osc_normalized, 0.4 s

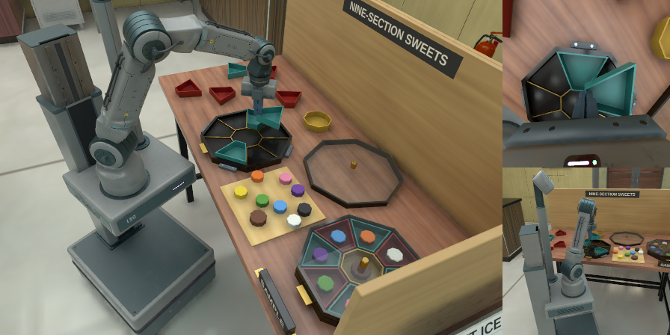R 279 426 87, -1 1 -100, 87 50 -1, 2. Base. Camera 914 -368 790, -46 56 -69, 75 66 3

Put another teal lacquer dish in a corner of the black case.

[0.290, -0.226, -0.040, -0.005, -0.004, -0.223, 1.00, 0.000, 0.000, 0.000]
